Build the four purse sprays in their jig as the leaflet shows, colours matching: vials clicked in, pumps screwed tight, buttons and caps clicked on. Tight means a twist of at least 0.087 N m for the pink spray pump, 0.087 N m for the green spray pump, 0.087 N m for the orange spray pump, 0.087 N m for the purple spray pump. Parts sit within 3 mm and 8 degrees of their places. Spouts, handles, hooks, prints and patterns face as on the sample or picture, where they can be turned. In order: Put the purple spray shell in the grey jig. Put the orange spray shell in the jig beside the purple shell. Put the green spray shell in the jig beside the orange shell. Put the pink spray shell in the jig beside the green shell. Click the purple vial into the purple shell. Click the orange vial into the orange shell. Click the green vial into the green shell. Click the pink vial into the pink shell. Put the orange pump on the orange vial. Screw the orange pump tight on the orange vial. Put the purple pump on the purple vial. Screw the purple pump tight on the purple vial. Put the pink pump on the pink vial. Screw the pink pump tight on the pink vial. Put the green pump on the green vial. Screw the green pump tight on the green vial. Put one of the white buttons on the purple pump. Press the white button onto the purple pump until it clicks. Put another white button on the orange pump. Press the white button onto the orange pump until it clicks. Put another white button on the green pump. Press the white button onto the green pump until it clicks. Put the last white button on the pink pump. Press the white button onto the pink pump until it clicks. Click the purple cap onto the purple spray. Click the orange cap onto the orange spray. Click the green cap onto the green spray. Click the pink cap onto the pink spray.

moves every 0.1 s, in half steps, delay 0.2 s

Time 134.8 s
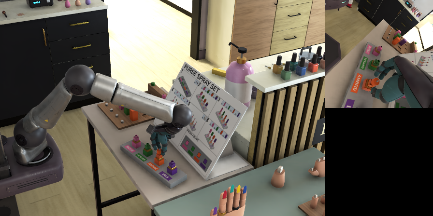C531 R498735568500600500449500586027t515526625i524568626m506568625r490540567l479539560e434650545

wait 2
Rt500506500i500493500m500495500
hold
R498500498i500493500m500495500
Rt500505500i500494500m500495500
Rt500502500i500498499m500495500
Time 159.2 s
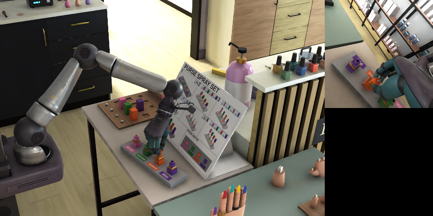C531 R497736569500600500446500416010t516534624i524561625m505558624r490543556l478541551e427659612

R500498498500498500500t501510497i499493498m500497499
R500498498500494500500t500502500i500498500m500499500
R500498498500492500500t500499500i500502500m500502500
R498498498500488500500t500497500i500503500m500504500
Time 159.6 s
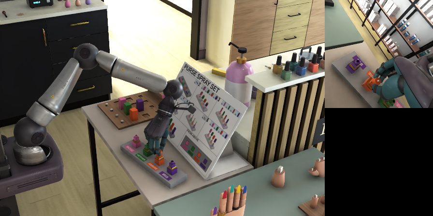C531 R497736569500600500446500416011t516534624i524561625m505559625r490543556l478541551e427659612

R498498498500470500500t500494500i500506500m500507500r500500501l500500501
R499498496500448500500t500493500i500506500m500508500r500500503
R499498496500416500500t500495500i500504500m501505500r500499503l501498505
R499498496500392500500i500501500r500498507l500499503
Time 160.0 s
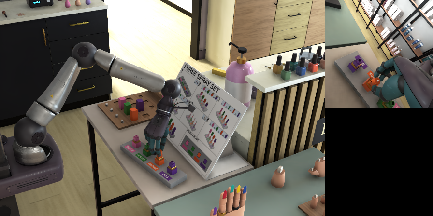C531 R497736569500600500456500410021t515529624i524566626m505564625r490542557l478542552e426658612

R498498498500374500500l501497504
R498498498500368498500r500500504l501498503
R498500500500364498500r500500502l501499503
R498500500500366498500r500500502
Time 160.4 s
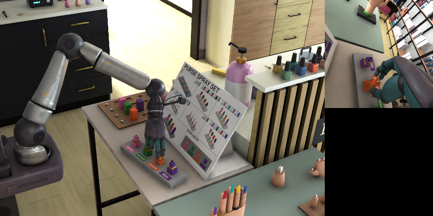C531 R498736568500600500514500401027t515526624i524568626m506568625r490540563l478539556e414648610

R498500500500376498500
R498500500500390498500l500501501
R500498500500402498500
R500496498500416498500
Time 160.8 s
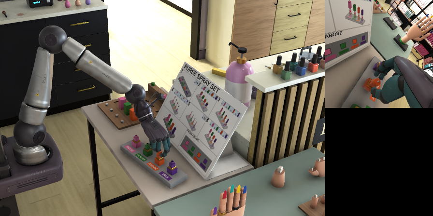C531 R497736568499600500577501436027t515526624i524568626m506568625r490541566l479539558e403636595

R499494496502426498500e495482403
R499494496502434498500
R499496496500436498500e502494418
R499496496500436498500e507498421
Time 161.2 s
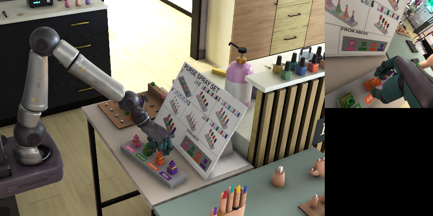C531 R497736569499600500598501479027t515526624i524568626m506568625r490541566l479539559e401630577

R499496496500434498500
R500496498502434500500
R500496498502432500500e518508435
R502496500502416500500
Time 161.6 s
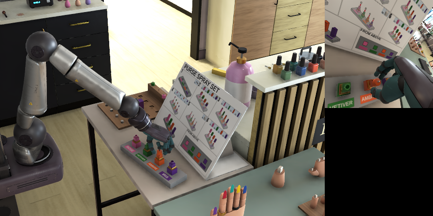C531 R497736568499600499599501515027t515526624i524568626m506568625r490541566l479539559e401630564

R502496500502396498500
R502498498502378498500
R501498496502370498500
R499498496502380498500
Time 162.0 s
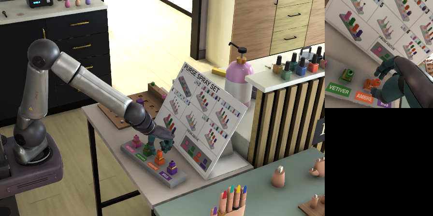C531 R498736568499600499580501560027t515526624i524568626m506568625r490541566l479539559e406632553

R497500495502400500500
R497500495502432500500
hold
hold
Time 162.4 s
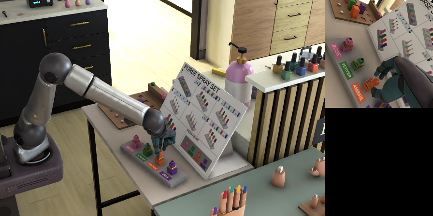C531 R498736568500600500528500596027t515526624i524568626m506568625r490541566l479539559e417639542

hold
hold
hold
hold
hold
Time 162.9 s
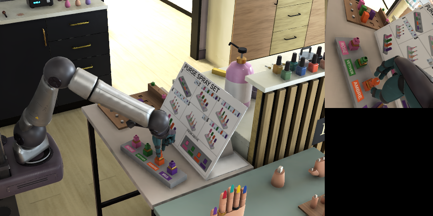C531 R498736568500600500517499598027t515526624i524568626m506568625r490541566l479539559e420641540

R496498503
hold
hold
R498498500500498500500
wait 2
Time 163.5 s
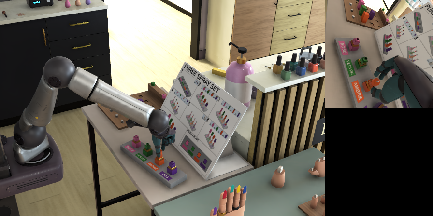C531 R498736568500600500518500598027t515526624i524568626m506568625r490541566l479539559e420641540

R498500498t500502500i500497500m500499500
Rt500510500i500494500m500490500
R498500498500502500500i500494500
Rt500504500i500494500m500496500
R498500498500506500500i500498500
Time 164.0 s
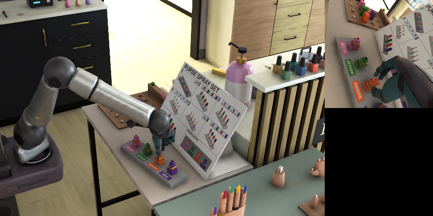C531 R498736568500600500517500599022t515529624i524565626m506565625r490541566l479539559e420641540

R498502498500512500500t501510497i499495498m500496498r500500499l500500499
R498502498500532500500t502519493i498492496m499492496r500500497l500500497
R496500499500556500500t501512496i499495498m499495498l501500497
R496498501498588500500t501512496i499494498m500495498r500500497
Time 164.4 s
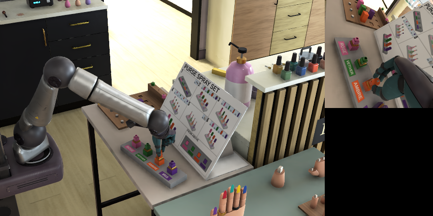C531 R498736568500600500520500598013t515533624i524561626m506560625r490541566l479539559e420641540

R494498501498610500500t502514495i498491498m500494498r500500497l501501498
R494500499500620500500t502517494i498490497m500492497l500500498
R493500497500622498500t503519492i498489496m500491496r500500497l500500498
R494500499500608498500t503522491i498488495m500490495l500500498
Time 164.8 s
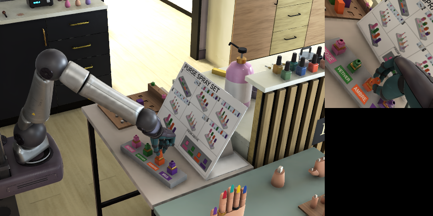C531 R498736568499600500558501581011t515535624i524561625m506559624r490540562l479540556e412635546

R496500501500590498500t503523490i498487495r500501497l500501498
R496500501500576498500t503522491l500501498
R498500500500568500500t504522491i497488496r500501498
R496498501500564500500e486498574
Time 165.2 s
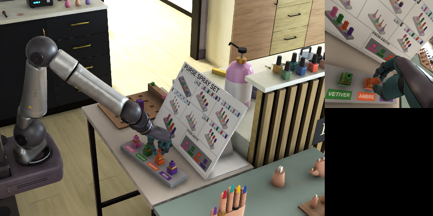C531 R497737568499600500595501532010t514536623i524561625m507559624r490541559l479540553e403630558

R498498502500562500500t505522491r499501499l500501499
R498498500500562498500e493504577
R498498502498562498500e497508576
R498498500498562498500
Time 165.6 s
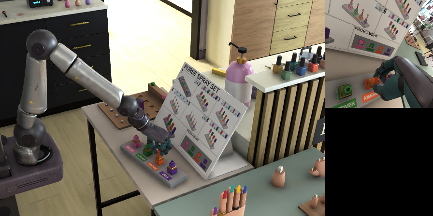C531 R497737568499600501600501494009t514536623i524561625m507559624r490542557l478541551e400630570

R500498500498564500500
R500498500498568500500
R500498500500568500500
R500498500500562498500
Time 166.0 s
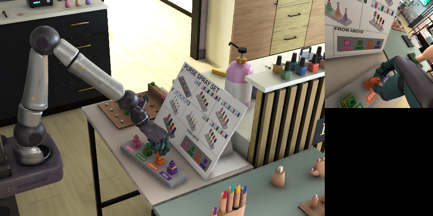C531 R497737568500600500592500461010t514536623i524561625m507559624r490542557l478542551e400631582

R498498500500558498500t507522491i498487495m499488495r500501499
R498498500500554500500
R498498500500554500500
R498500500500552502500t510522492
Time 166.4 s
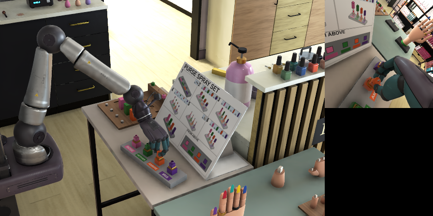C531 R497737568500600500572500431009t512536623i524560625m507560625r490542556l478542551e402635594

R498500500500552500500t510522491m498486493
R498500500500552500500
R498500500500554500500e531530531
R498498498500554502500t512522491i497490496m500484492
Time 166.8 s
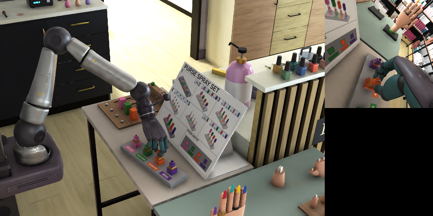C531 R497736569500600500548500412010t511536623i524559625m507562625r490543556l478542551e405640602

R498498498500542502500m500485493
Rt512520492m500488494
Rt512522491i497489496m499486493
Rt512522491
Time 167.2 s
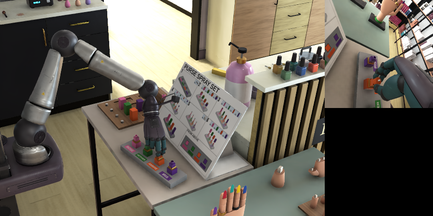C531 R497737569500600500521500402009t512536623i525559624m506560625r490543556l478542551e410644607

hold
hold
R498498498500510500500
R498498498500520500500
R498498498500526500500
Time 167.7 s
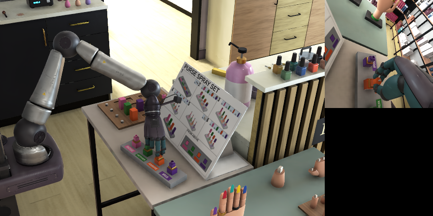C531 R497737569500600500518500402008t513536623i525559624m505560625r490543556l478542551e411645608

R498498498502528500500
Rt513522491
hold
hold
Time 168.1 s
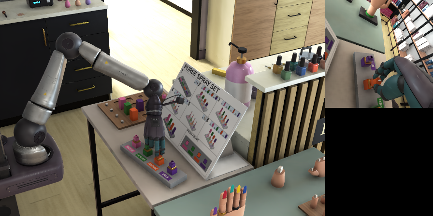C531 R497737569500600499506499400008t512536623i525558624m505561625r490543556l478542551e413647609

hold
R498498498500500500500t509517494i498493498m500488495
R498498498500496500500t495504498i500501500m500496498
R498498500500494500500t488492502i502505501m500503501
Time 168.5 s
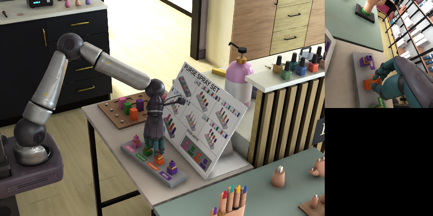C531 R497736569500600500502500400005t521538623i523555623m505561625r490543556l478542551e414648609

R498498500500490500500t491490502i502507501m500505500
R498498498500478500500t490490501i501508501m500506500
R497498496500462500500t492488501i500507501m501507500r500498504l500498504
R499498496500438500500t495489501i499506501m501503501r500499504l500499503
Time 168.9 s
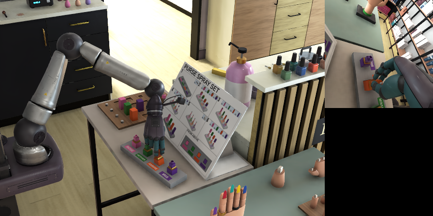C531 R497736569500600500504500400008t520537623i525559624m504562625r490543556l478542551e413647609

R499498496500422500500t499494501r500498507l501498506
R499498496500424500500t502499500m501500500l501499504
R498498498500438500500r500499505l500500503
R498498498500462500500t502502500r500500502l500500502
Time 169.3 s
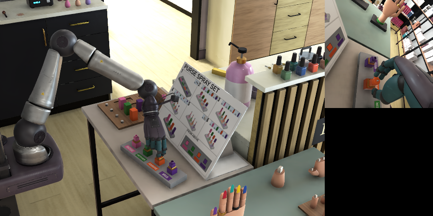C531 R497736569500600500533500406028t512524624i524566625m505568626r490541561l478540555e408642605

Ri500501500r500500502
R500498498
Rl501500501
hold
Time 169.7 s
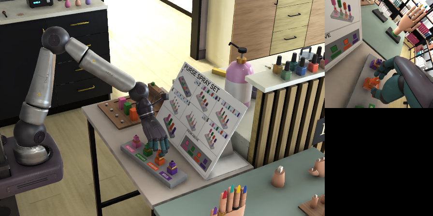C531 R497736568500600500558500418027t515526624i524567625m506568625r490540565l478539558e404638599

hold
hold
hold
R499500496
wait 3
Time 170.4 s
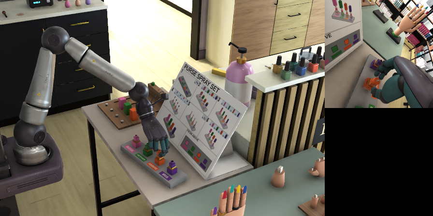C531 R497736568500600500558500419027t515526624i524568625m506568625r490540566l479539559e404638599

Rt500505500i500495500m500494500
R500498498t500502500i500498500m500499500
Rt501510498i499496499m500495498r500500498l500500499
Rt500504500i500496500m500495500r500500501l500500501
Rm500496501r500500501l500500501
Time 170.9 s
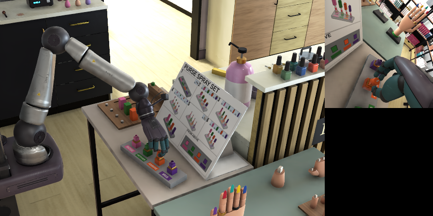C531 R497736568500600500558500418021t515529624i524565625m506565625r490540566l479539559e404638599

Rt500496501i500502501m500497501r500500501
Rt500504499i499499499m500499499
Rt501512496i499494498m500495497r500500497l500500497
Rt501516495i499491498m500494497l501500497
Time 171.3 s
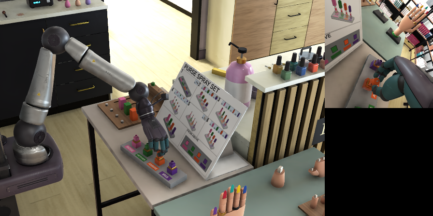C531 R497736568500600500558500418016t515531624i524564626m506560625r490540566l479539560e404638599

Rt501512496i499493498r500500497
Rt502513496i498491498m500494498r500500497l501501497
R500500498t502516495i498490497m499493497r500500497
Rr500500497l500500498
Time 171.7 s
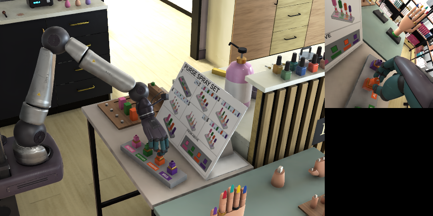C531 R497736568500600500558500418011t515535623i524562625m506559624r490540563l479539557e404638599

R500502498500504500500r500500497l500500498
R500502498500510500500m500494498l500500498
R500502498500524500500r500501497l500501498
R500502500500538500500t503518493i498489496m500493497l500501498
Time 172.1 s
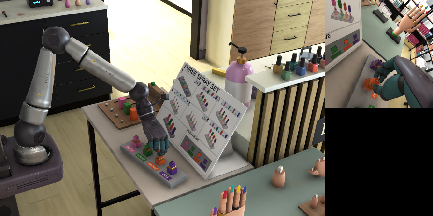C531 R497736568500600500557500418010t514535624i523562625m505558624r490540560l479540554e404638599

R498502500500548500500t504520492i498488496m500492496
R498502498500552500500t506523491i498487495m500491495r500501499l500501499
R500502498500554500500i498487495m500490495
R500500498500552500500t508523491r500501499
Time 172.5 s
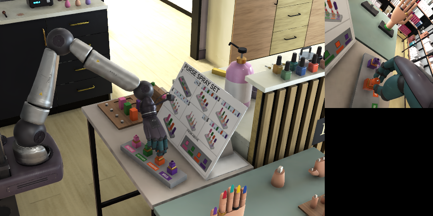C531 R497736568500600500539500408009t512536623i524561625m506558624r490541557l478541552e407641603

R500500498500538500500r499501499
hold
Rt511523491r500501499
hold
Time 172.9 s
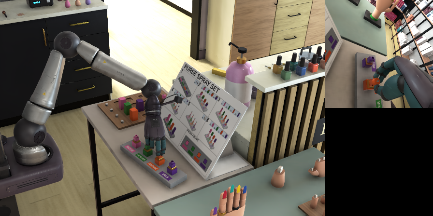C531 R497736568500600500514500401009t510536623i524560625m506558624r490542556l478542551e411646608

hold
R500502498500510500500t512524490
R500502498500518500500
R500500498502524500500
R500500500502526500500
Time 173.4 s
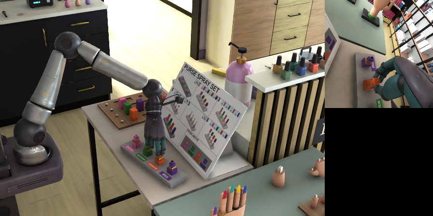C531 R497736568500600500511500401009t511536623i524560625m506558624r490543556l478542551e412647609

R500500498500520500500t514523490i497487495
R500500498500512500500
hold
hold
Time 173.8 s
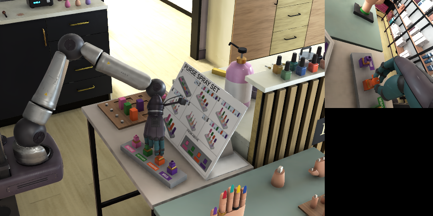C531 R497736569500600500499500400007t511537623i524561625m506557624r490543556l478542551e415649610

Rt513521491i497483494m499496499
hold
R500500498500500500500t507511497i498491497m500499500
R500500498500496500500t499499500i499499500m501501500
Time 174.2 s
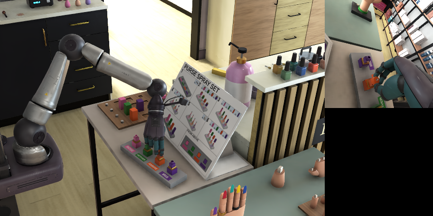C531 R497736569500600500497500400005t512538622i525562625m506553622r490543556l478542551e415649610

R500500498500494500500t499497500i499502499m501504500
R500500498500492500500t500495500i499503499m500506500
R500498498500484500500t501492501i499506500m500512502r500499502l500499501
R500498498500470500500t502491501i499505500m500514503r500498506l500500503
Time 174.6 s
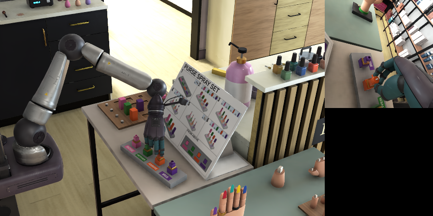C531 R497736569500600500498500400007t512537622i525564626m506552622r490543556l478542551e415649610

R499498496502448500500t502493501i499501500m500509502r500499504l500499504
R497498496500424500500t502496501m500504502r500499503l501497504
R497498496500416500500i500498500r500499505l501498504
R498498498500424498500l501499504
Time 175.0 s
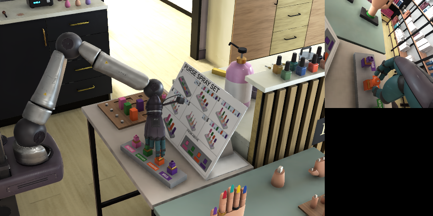C531 R497736568500600500513500401025t513528623i524570625m506567624r490541560l478541554e412646608

R498498498500444498500r500500504
hold
Rl500500501
hold
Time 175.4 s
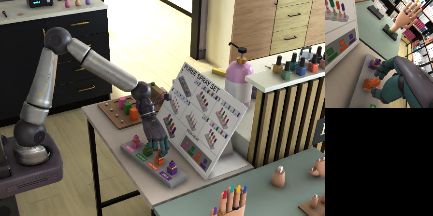C531 R497736568500600500554500416027t514526624i524568625m506567625r490540565l479539559e405639600

hold
hold
Rt501510500i500490500m500495500
R498500498
Rt500504500i500495500m500495500
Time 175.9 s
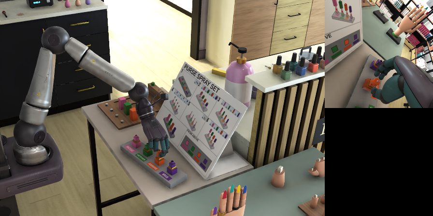C531 R497736568500600500558500419027t514526624i524568625m506567625r490540566l479539560e404638599

Rt500498500m500495500
Rt500504499i499496499m500498499
Rt501515495i498491497m500495497r500500498l500500498
Rt503525491i498487496m500491495r500500497l501500497
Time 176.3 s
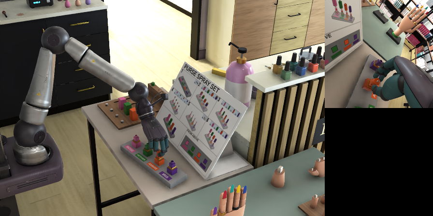C531 R497736568500600500558500419015t515531624i524561626m506561626r490540566l479539560e404638599

hold
Rt502517494i498490496m500494497r500500497l501501497
Rm499493497r500500497
R500500498502502500500l500500498
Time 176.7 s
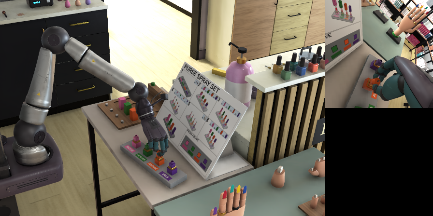C531 R497736568500600500558500419010t515535624i525560626m506560624r490540563l479539557e404638599

R500502498502506500500r500500497l500500498
R500502498500516500500
R500502498500532500500i498489497r500501497l500501498
R500502500500544500500
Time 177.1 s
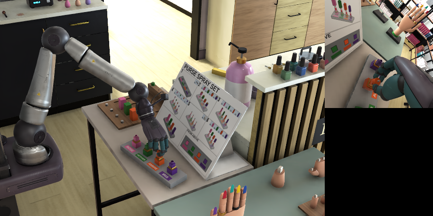C531 R497736568500600500557500418010t515535624i524560625m506560624r491540560l479540554e404638599

R498500500500550500500t504517494r499501498l500501498
R498500500500552500500t505520492i498488495m500492496r499501499
R498500498500554500500t506523491i497487495m500490496l500501499
R498502498500546500500t507524491i497487495m500489495r500502499
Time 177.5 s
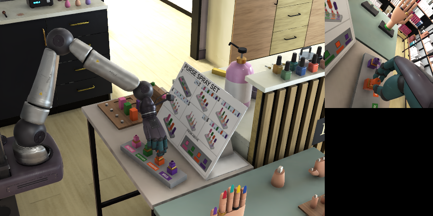C531 R497736568500600500539500408010t513535623i524559626m506560624r490541557l479541552e407641604

Rt509523491
hold
hold
R498500498500502502500t511524490
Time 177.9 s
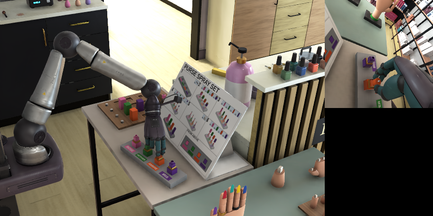C531 R497736569501600500514500401009t510536623i524558625m506561625r490543556l478542551e411646609

hold
Rt512524490m499488494
hold
R497502496500502500500
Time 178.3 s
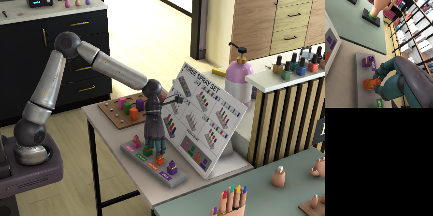C531 R497736569500600500513500401009t510536623i525558625m506561625r490543556l478542551e412646609

R497502496500510500500t512523490i497487495
R499500496500518500500
R500500498500524500500
R500500498500526500500t513523491i496487495
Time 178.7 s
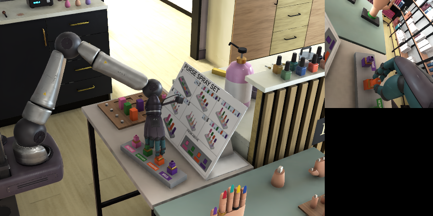C531 R497736569500600500510500401009t511536623i525558625m505561624r490543556l478542551e412647609

R498500498500520500500
Rt514523491
hold
Rt515524490i496486494m500488495
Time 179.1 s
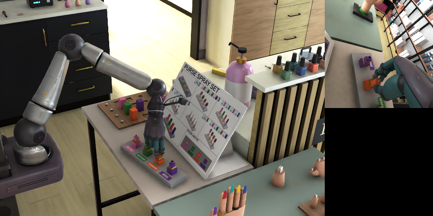C531 R497736569500600500498500400009t511536623i525558625m505561624r490543556l478542551e415649611

hold
Rt513523490m500491496
Rt509515495i497490496m500495498
R500500498500496500500t502504499i499497499m500499499
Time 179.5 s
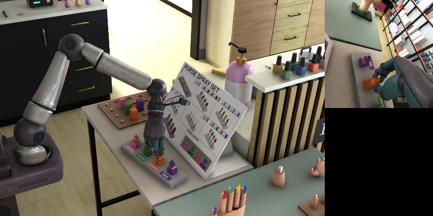C531 R497736569500600500497500400008t513536623i526559626m505558624r490543556l478542551e415649611

R500500498500492500500t500498500i500501500m500502500
R500498498500488500500t500497500i500503500m500503500
R500492498500488500500t501493500i500508500m500507500r500500501l500500501
R500476498t502491500i499509499m500509501r500497503l501498503
R496456503502494500500i498506499m501505501r500498506l501498505
